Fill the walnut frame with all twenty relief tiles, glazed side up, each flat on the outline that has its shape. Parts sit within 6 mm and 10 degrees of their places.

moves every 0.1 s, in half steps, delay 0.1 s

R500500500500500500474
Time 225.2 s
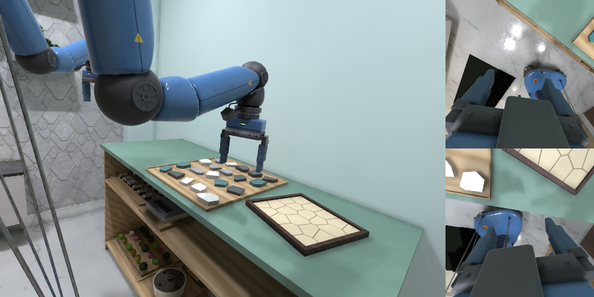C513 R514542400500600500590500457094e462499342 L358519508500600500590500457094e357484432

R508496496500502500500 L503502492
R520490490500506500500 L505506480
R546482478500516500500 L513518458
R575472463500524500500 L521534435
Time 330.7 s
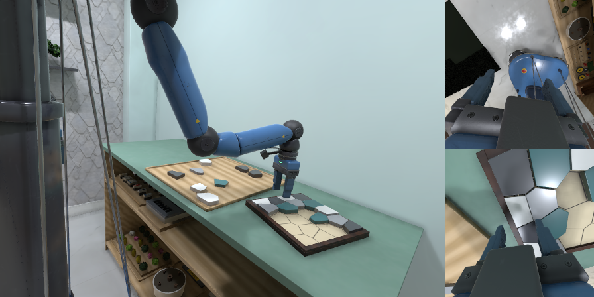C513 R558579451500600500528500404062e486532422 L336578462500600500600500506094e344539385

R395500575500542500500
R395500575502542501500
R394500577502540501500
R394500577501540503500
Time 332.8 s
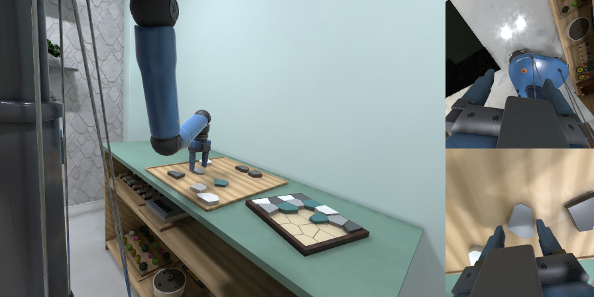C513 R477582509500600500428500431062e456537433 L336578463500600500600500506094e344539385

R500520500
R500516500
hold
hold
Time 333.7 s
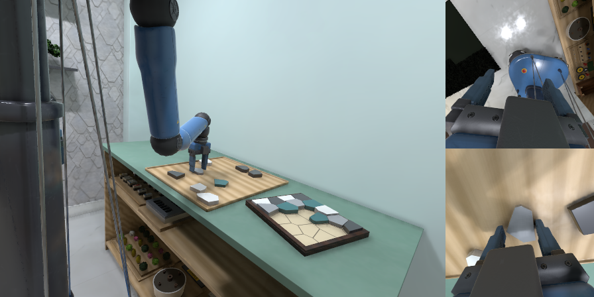C513 R477585509500600500428500431054e456537432 L336578463500600500600500506094e344539385

hold
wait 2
R500482500
R503466499500498500500
R510460489500494500500
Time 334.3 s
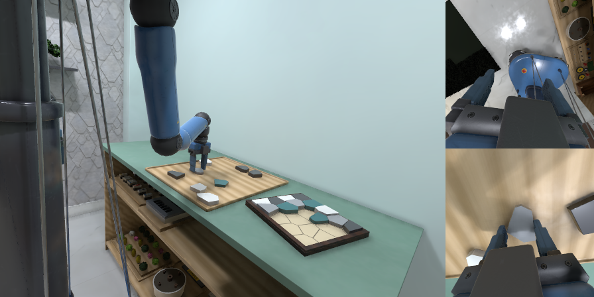C513 R477584509500600500428500431053e456537432 L336578463500600500600500506094e344539385

R523464472500488500500
R544478448499476502500
R565494425499466502500
R578500413500460500500
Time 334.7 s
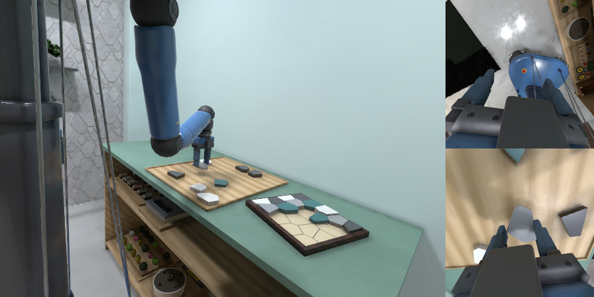C513 R482577503500600500436500423053e457538429 L336578463500600500600500506094e344539385

R580500407499458497500
R580500406499458497500
R583500404498456499500
R585500405498456499500
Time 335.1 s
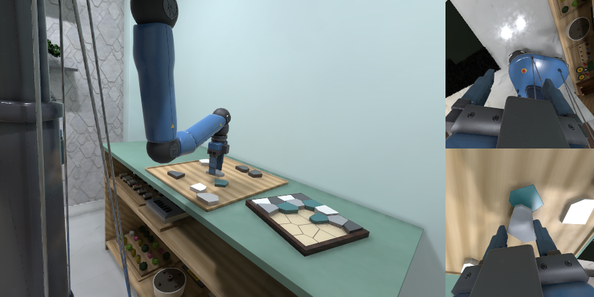C513 R500577483499600501463501407053e456539419 L336578462500600500600500506094e344539385

R584500407499456497500
R582500406499456497500
R583498404498456499500
R585498405498456499500
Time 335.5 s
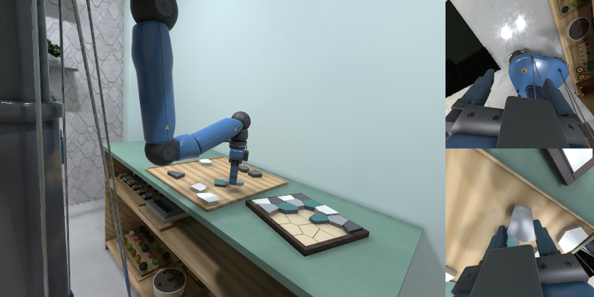C513 R518577462500600501496501400053e457540415 L336578463500600500600500506094e344539385

R584500407499456497500
R585500405499458497500
R585500405498458499500
R585500405498456499500
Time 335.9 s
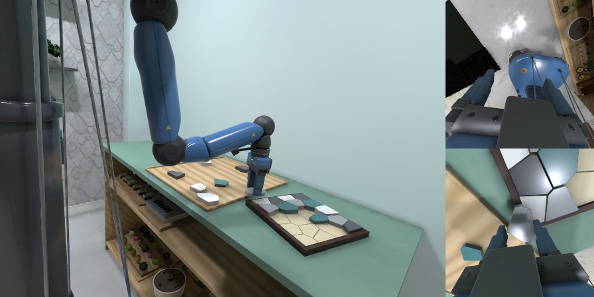C513 R536577442500600501528501404053e464539414 L336578463500600500600500506094e344539385

R585498405498456499500
R585498405498456499500
R584498407499456497500
R574502416499462497500
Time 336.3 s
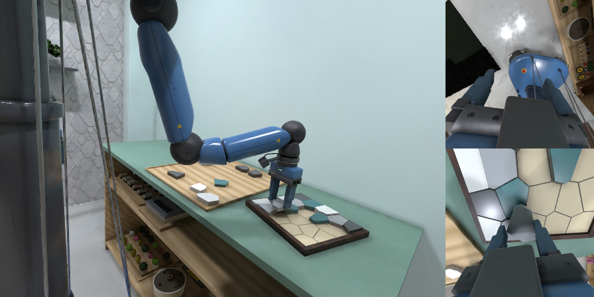C513 R555577421499600500558501419053e477536412 L336578463500600500600500506094e344539385

R561506430498468499500
R545508452498478499500
R529508472501486498500
R513504488
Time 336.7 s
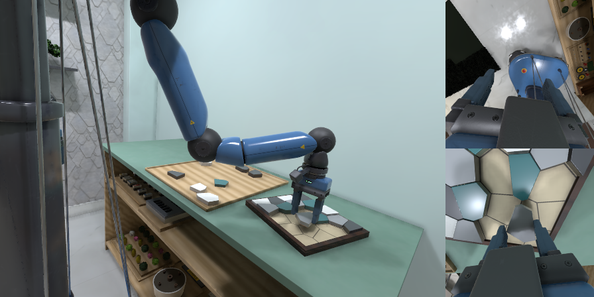C513 R568579405499600500576500435053e489531408 L336578462500600500600500506094e344539385

R503500497
R500498500498500499500
hold
hold
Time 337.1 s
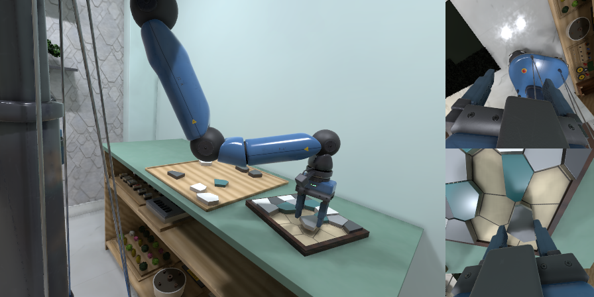C513 R570579404500600500578500437053e490531407 L336578463500600500600500506094e344539385

R500502500
R500506500
R500510500
R500512500
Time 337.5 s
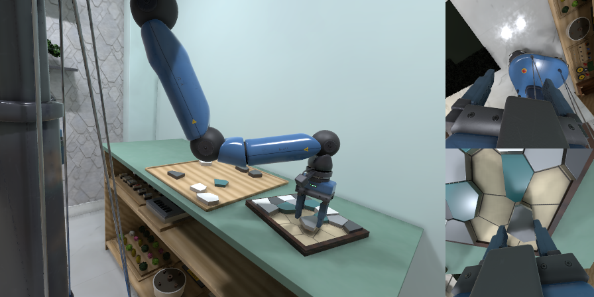C513 R570580404500600500578500437053e490531407 L336578463500600500600500506094e344539385

R500514500
R500514500
R500510500
R502504501500502500510
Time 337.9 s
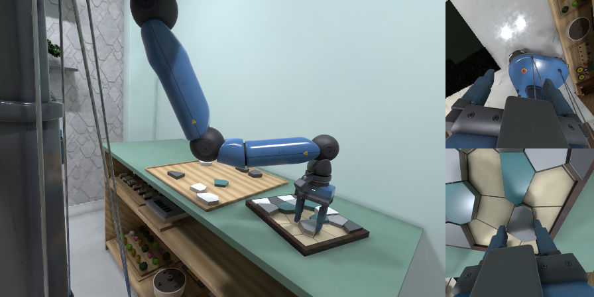C513 R570583404500600500578500437053e490531407 L336578463500600500600500506094e344539385

R501502503500502500504
hold
hold
hold
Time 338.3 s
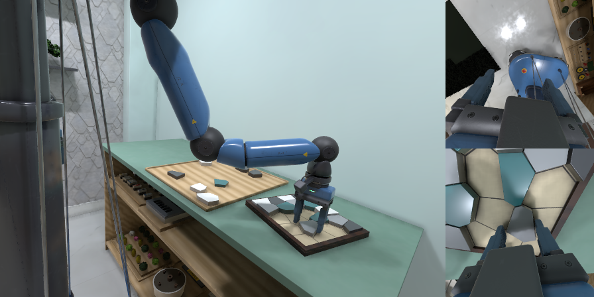C513 R570584404500600500577500437063e490531408 L336578463500600500600500506094e344538385

hold
hold
hold
hold
hold
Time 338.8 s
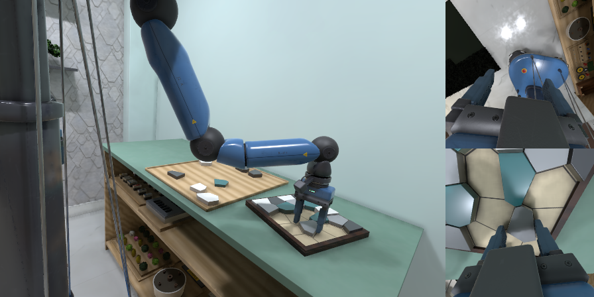C513 R570584404500600500577500437057e490531408 L336578463500600500600500506094e344539385

hold
R500490500
R497480501
R490476511500506500500
R476476525500516500523
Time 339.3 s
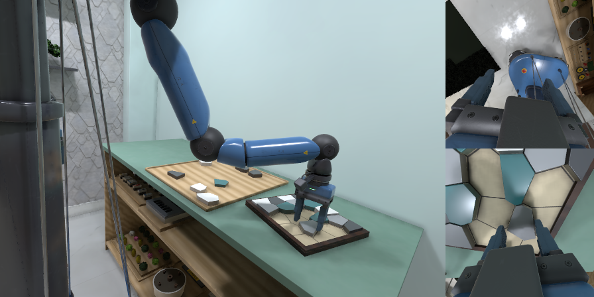C513 R570582404500600500577500437057e490531408 L336578463500600500600500506094e344539385

R457484550500532500500
R437496571500546500500
R423500585500552500500
R419500590502556501500
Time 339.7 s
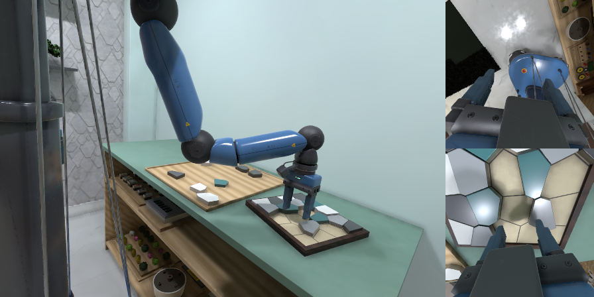C513 R561579415500600499561499421066e482534411 L336578462500600500600500506094e344539385

R418500592502558501500
R419502590502558501500
R417502589502558501500
R418500592501560503500
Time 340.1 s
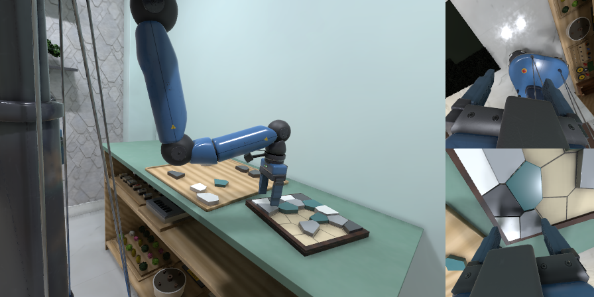C513 R542579435501600500522500402080e467538414 L336578463500600500600500506094e344539385

R418500594501560503500
R418500594500558500500
R418500592500558500500
R421502591502558501500
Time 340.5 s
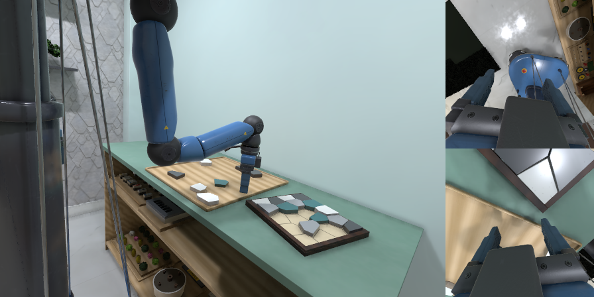C513 R524579455500600499477499403080e458540414 L336578463500600500600500506094e344539385

R427510580502552501500
R440518568502542501500
R459518549502530501500
R476514532502518501500
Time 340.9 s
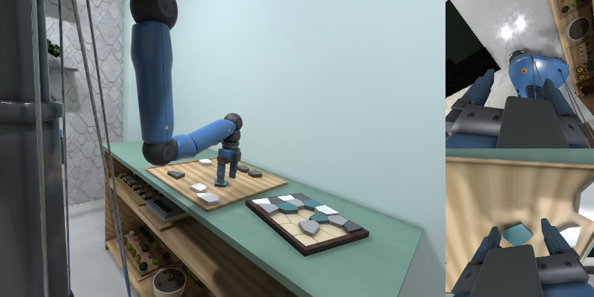C513 R508580472501600499442500419080e455540415 L336578463500600500600500506094e344539385

R488506515502508501500
hold
hold
hold
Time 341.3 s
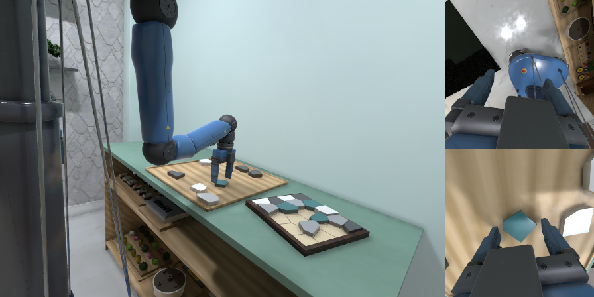C513 R505582476500600500435500424080e455540416 L336578463500600500600500506094e344539385

R502514501
R502524501500502500481
R500516500
hold
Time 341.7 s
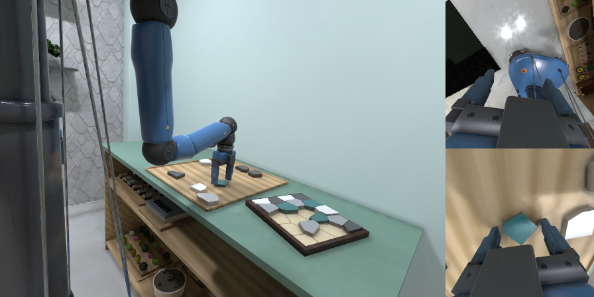C513 R505585476500600500435500424080e455540415 L336578463500600500600500506094e344539385

R500500500
hold
hold
hold
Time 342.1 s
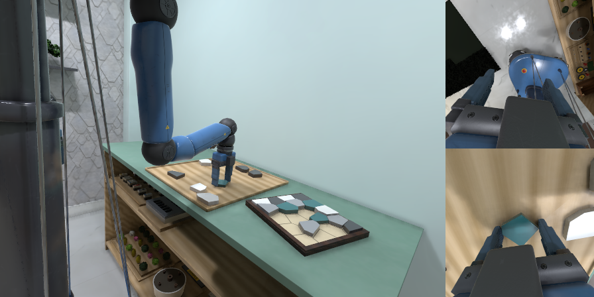C513 R505586476500600500435500424070e455540415 L336578463500600500600500506094e344539385

hold
R500484500
R503466499
R509460486500498500500
R522464469499494502500
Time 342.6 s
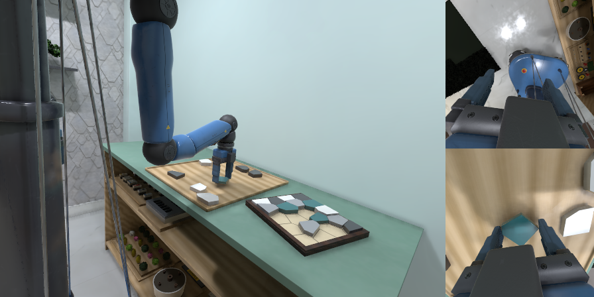C513 R505581476500600500435500424070e455540416 L336578463500600500600500506094e344539385

R542480441499490502500
R563494414500488500500
R572500398500486500500
R577498392498484499500
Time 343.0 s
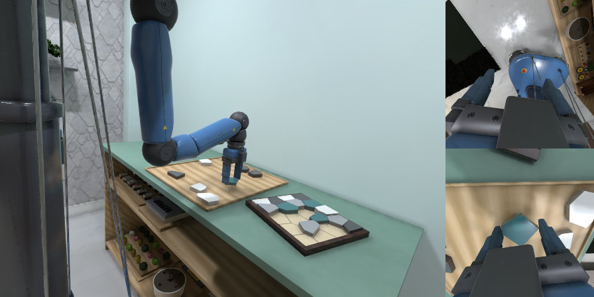C513 R516577461499600501441500419070e455540414 L336578463500600500600500506094e344539385

R578498390498484499500
R578500390499484497500
R580500388499482497500
R580500388498482499500
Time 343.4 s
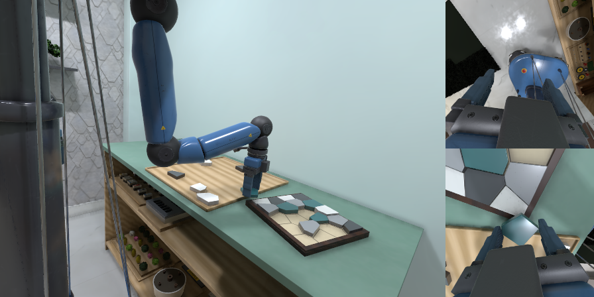C513 R533577437500600501452500413070e459540413 L336578463500600500600500506094e344539385

R579500390498484499500
R577500392498484499500
R569500401498486499500
R559500417498488499500
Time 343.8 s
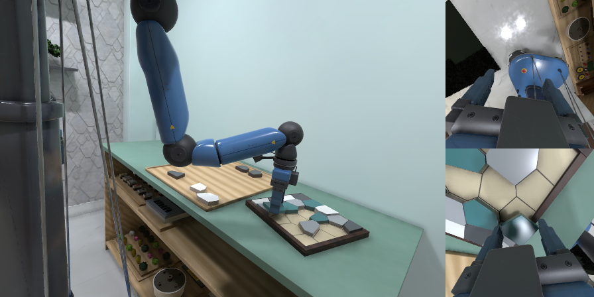C513 R550577413499600501463500407070e471538411 L336578463500600500600500506094e344539385

R542504443498490499500
R525508466
R512506485
hold
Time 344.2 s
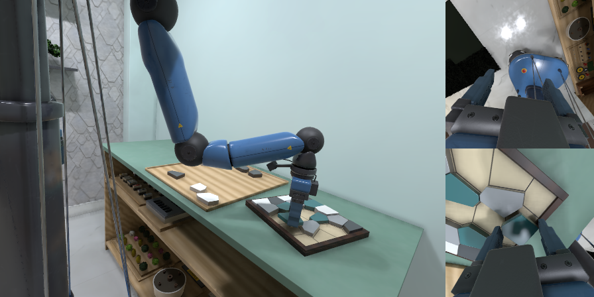C513 R558579402499600500468500405070e480535407 L336578462500600500600500506094e344539385

hold
hold
R500504500500498500500
R500510500
R497514501
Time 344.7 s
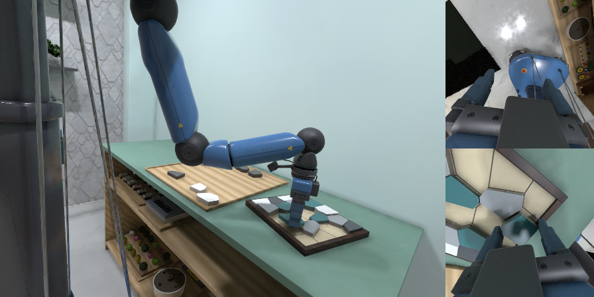C513 R558579402500600500468500405070e480535407 L336578463500600500600500506094e344539385

R497514501
R500514500
R501514498
R501510496
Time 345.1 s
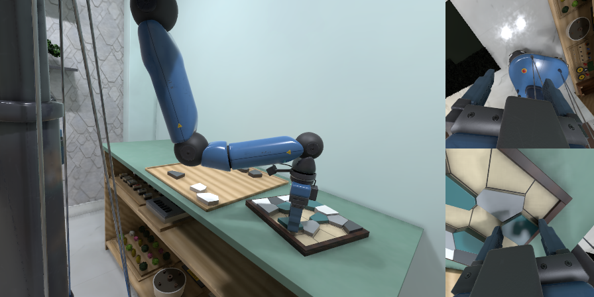C513 R558583402499600500469499405070e479535407 L336578463500600500600500506094e344539385

R500504494500500500510
R499500496500500500504
hold
R500500500
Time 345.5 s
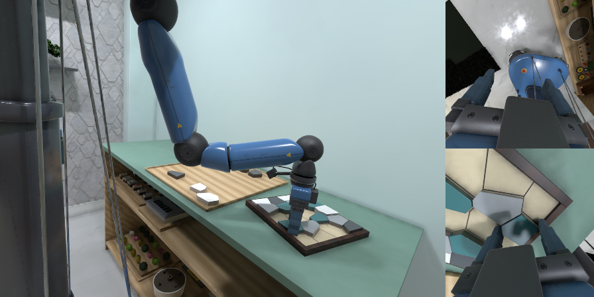C513 R558584401499600500469500405070e479535407 L336578463500600500600500506094e344539385

hold
hold
hold
hold
R500488500
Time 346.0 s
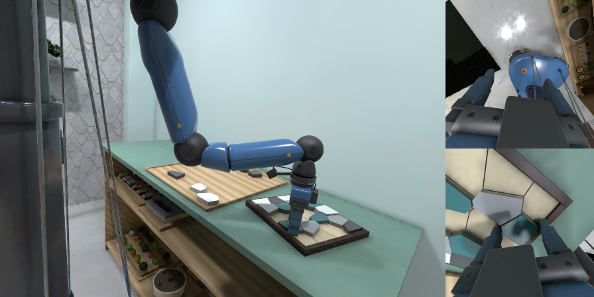C513 R558584401499600500469499405074e479535407 L336578463500600500600500506094e344539385

R499478502
R498476516501504498500
R495478537500510500497
R492486569500518500500
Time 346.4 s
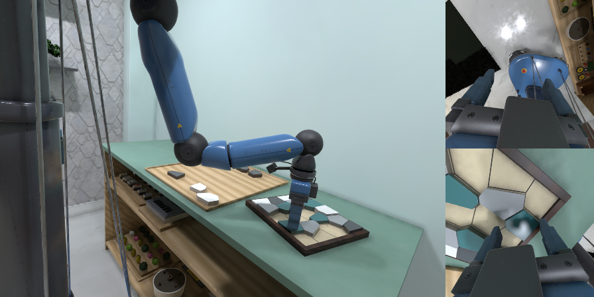C513 R558580404500600500467500406074e479535407 L336578462500600500600500506094e344539385

R490494600500524500500
R487500621502528501500
R487500627502532501500
R486500629500532500500
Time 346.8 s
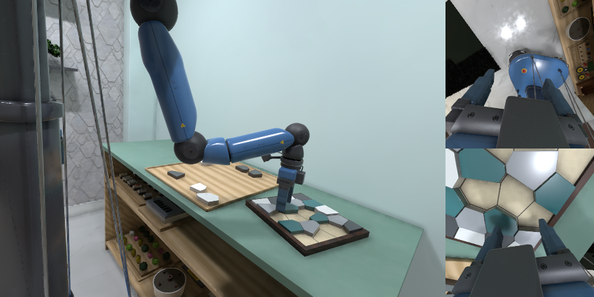C513 R555579427500600500449500414071e478535413 L336578463500600500600500506094e344539385

R486500629500532500500
R486500629502532501500
R486500629503532499500
R488500629503532499500
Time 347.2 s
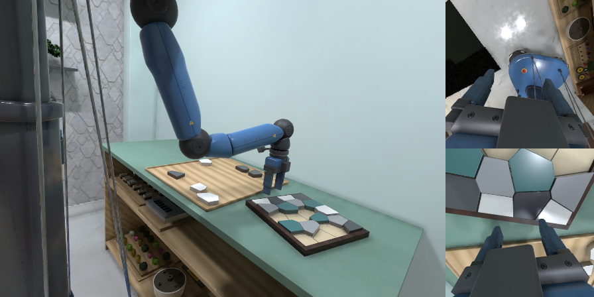C513 R552579455499600499430499429071e480534422 L336578463500600500600500506094e344539385

R488500629502532501500
R486498629502532501500
R485498631502532501500
R488498629502532501500
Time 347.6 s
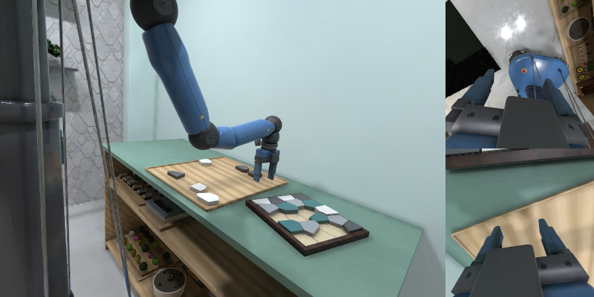C513 R549579484499600500414499448071e485529434 L336578463500600500600500506094e344539385

R489500628501532498500
R489502613501528498500
R490506594503524499500
R494508566502518501500
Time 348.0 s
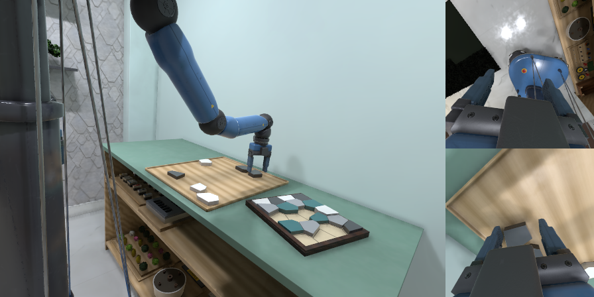C513 R546579510500600499405500469071e490519451 L336578463500600500600500506094e344539385

R497508539502510501500
R500504517
hold
hold
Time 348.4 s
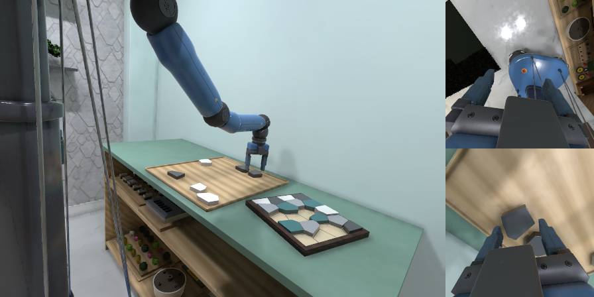C513 R545581518500600500403500475071e493513458 L336578463500600500600500506094e344539385

hold
R500500500
R500506500
R500516500
R501518498
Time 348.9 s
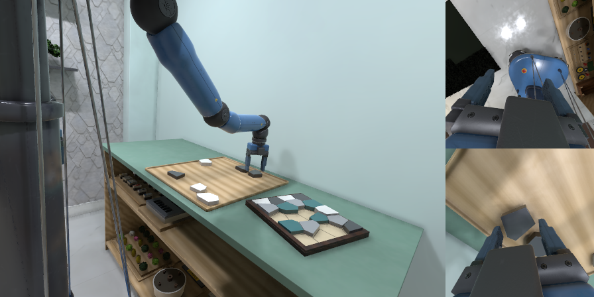C513 R545582518500600500403500475071e493513458 L336578463500600500600500506094e344539385

hold
hold
R500500500500500500482
hold
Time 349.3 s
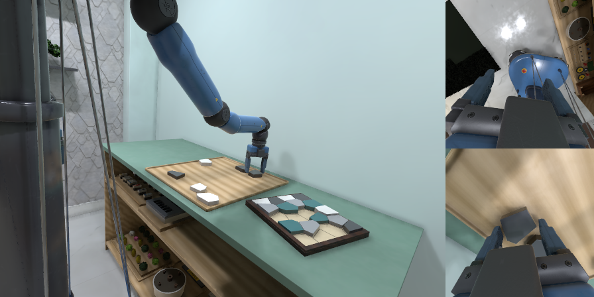C513 R545584518500600500403500475071e493512458 L336578463500600500600500506094e344539385

hold
hold
hold
hold
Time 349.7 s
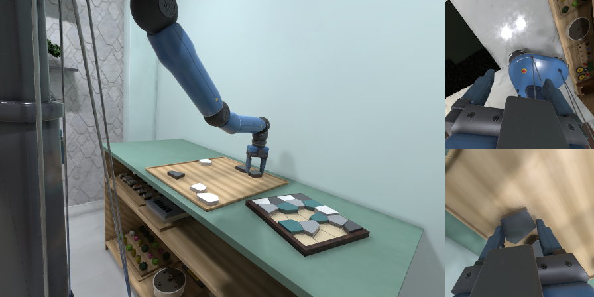C513 R545584518500600500403500475063e493512458 L336578463500600500600500506094e344539385

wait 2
R500482500
R501468498
R502462484
R501464462500502500500
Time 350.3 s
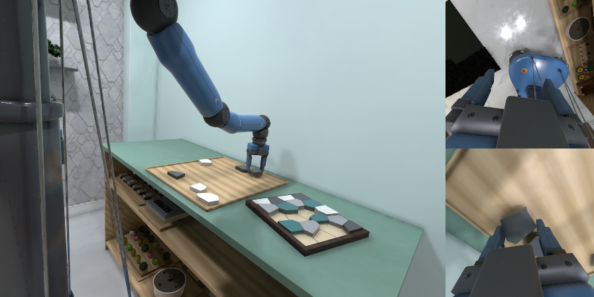C513 R545581518500600500403500475062e493513458 L336578463500600500600500506094e344539385

R504478429500504500500
R507492398498504499500
R506500381500504500500
R506500375500504500500
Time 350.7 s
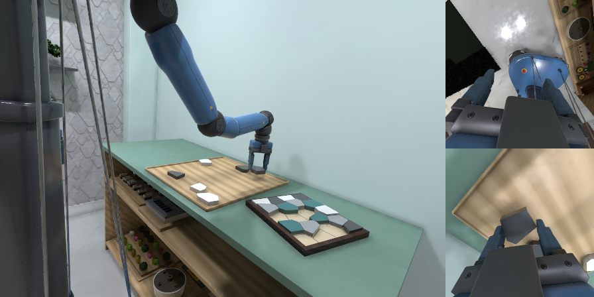C513 R546576503500600500403500477062e489522447 L336578463500600500600500506094e344539385

R506500370497504501500
R506500370497504501500
R508500371498504499500
R508500371498506499500
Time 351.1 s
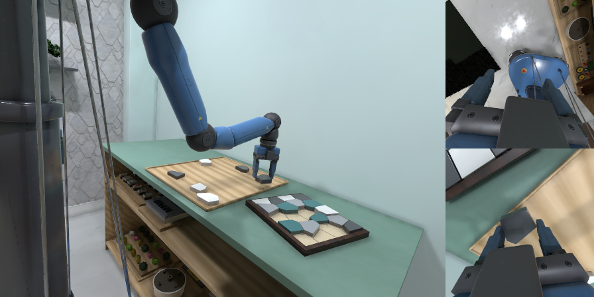C513 R548576475500600501402500480062e482531431 L336578463500600500600500506094e344539385

R508500371
R508500371500504500500
R508502371500504500500
R507502373498504499500
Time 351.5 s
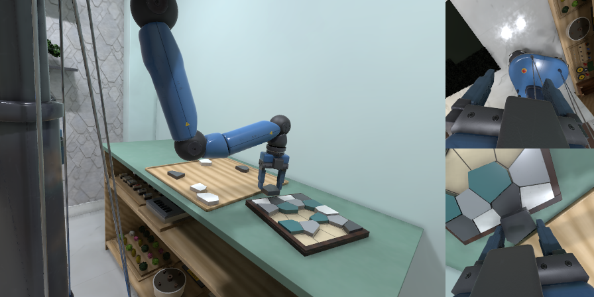C513 R549576447500600501401500484062e476536419 L336578463500600500600500506094e344539385

R507500386498504499500
R506502405497504501500
R505506432
R504508459
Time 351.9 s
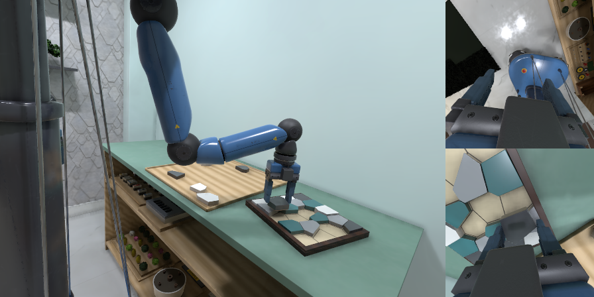C513 R551576422500600501401500487062e474537412 L336578462500600500600500506094e344539385

R502506482
hold
hold
hold
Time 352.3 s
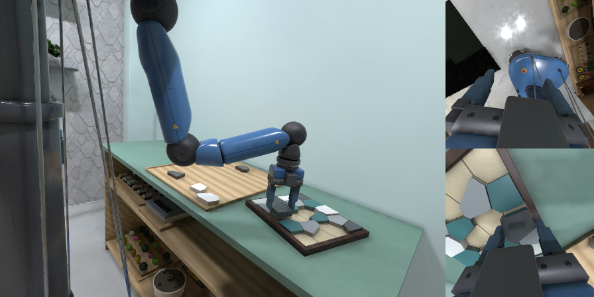C513 R551577416500600500401500487062e473537411 L336578463500600500600500506094e344539385

R502502501
R502506501
R502510501
R500514500
